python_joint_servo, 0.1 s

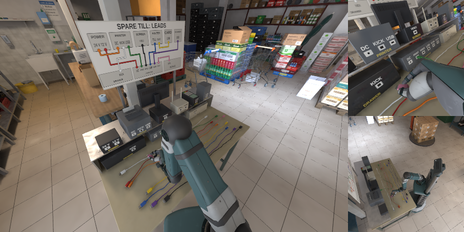R joints -32 46 138 -75 75, 466 300 68, 28 86 -41, 95 -31 0, 0, tips 15 34 124, 16 60 125, 6 38 71. Torso joints 657. Base. Head -3 39. Camera 25 169 769, 77 -4 -63, -5 -100 0
arm.servo_j([-0.563, 0.809, 2.410, -1.314, 1.300])
arm.gripper.move(0.000)
arm.move_thumb(0.015, 0.034, 0.124)
arm.move_index(0.016, 0.060, 0.125)
arm.move_middle(0.006, 0.038, 0.071)
torso.move(0.657)
base.move(0.000, 0.000, 0.000)
head.move(-0.053, 0.687)

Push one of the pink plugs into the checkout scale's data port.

arm.servo_j([-0.478, 0.687, 2.459, -1.218, 1.264])
arm.move_thumb(0.018, 0.060, 0.114)
arm.move_index(0.020, 0.034, 0.113)
base.move(0.000, 0.000, -0.001)
